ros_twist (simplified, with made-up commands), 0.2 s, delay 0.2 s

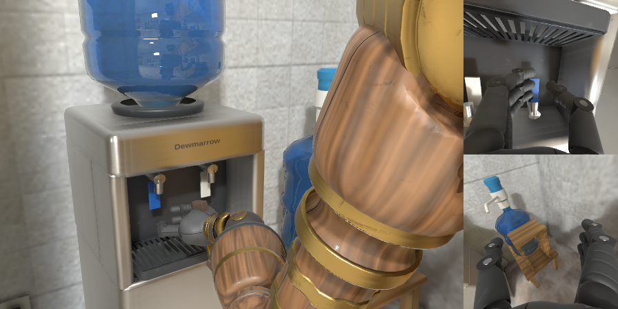R 747 -192 993, 96 0 -27, -3 -99 -12, 126, tips 0 -75 145, 23 74 147, 0 74 147, -23 74 147. L 665 519 766, 66 71 -24, -73 68 0, 18, tips 0 18 145, 23 -17 146, 0 -17 146, -23 -20 148. Camera -162 363 1160, 96 2 -27, 3 -100 0

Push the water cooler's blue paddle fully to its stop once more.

right_twist: {linear: {x: 0.000, y: 0.000, z: 0.000}, angular: {x: 0.00, y: 0.00, z: 0.00}}
right_gripper: {position: 0.126}
right_thumb: {thumb_x: 0.000, thumb_y: 0.000, thumb_z: 0.000}
right_index: {index_x: 0.000, index_y: 0.000, index_z: 0.000}
right_middle: {middle_x: 0.000, middle_y: 0.000, middle_z: 0.000}
right_ring: {ring_x: 0.000, ring_y: 0.000, ring_z: 0.000}
left_twist: {linear: {x: -0.101, y: -0.092, z: 0.024}, angular: {x: 0.00, y: 0.00, z: 0.00}}
left_gripper: {position: 0.018}
left_thumb: {thumb_x: 0.000, thumb_y: 0.000, thumb_z: 0.000}
left_index: {index_x: 0.000, index_y: 0.000, index_z: 0.000}
left_middle: {middle_x: 0.000, middle_y: 0.000, middle_z: 0.000}
left_ring: {ring_x: 0.000, ring_y: 0.000, ring_z: 0.000}
